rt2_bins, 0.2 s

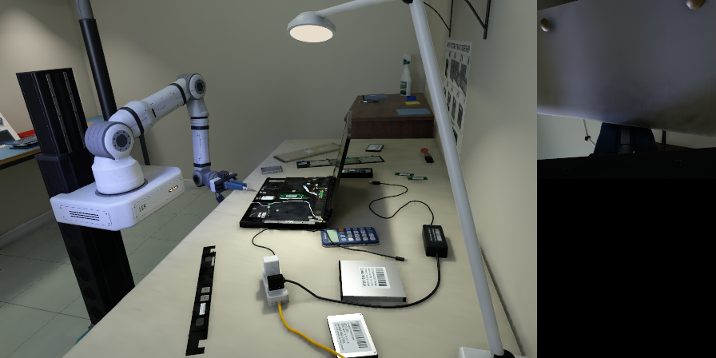R 334 308 11, 96 -27 0, 27 96 0, 12. Base. Camera 962 -798 505, -39 85 -35, 92 39 -9

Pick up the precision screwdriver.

0 128 128 128 128 128 128 255 128 128 128
